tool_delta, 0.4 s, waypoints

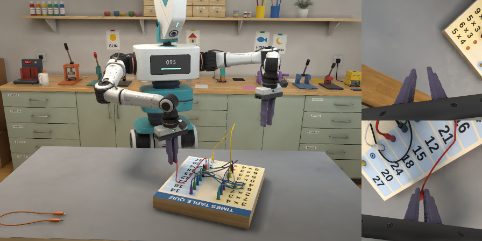R -29 582 1280, 5 99 13, -88 11 -46, 10. L 387 459 1413, 0 100 0, -82 0 -57, 28. Base. Camera 660, 0 30 95, 100 -1 0

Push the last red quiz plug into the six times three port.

R510423427518534471490 L500500500 B500500500
